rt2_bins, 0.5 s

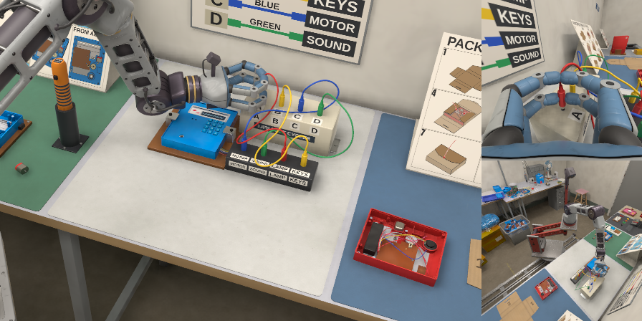R 575 -725 127, -19 -98 1, -98 19 -5, 0, tips 19 -8 130, 18 5 130, -18 11 129, -18 -12 130. Base. Camera -468 -190 945, 68 -31 -67, -37 -93 6

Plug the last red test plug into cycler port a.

0 128 128 120 127 128 128 255 128 128 128 128 128 128 128 128 128 128 128 128 128 128 128
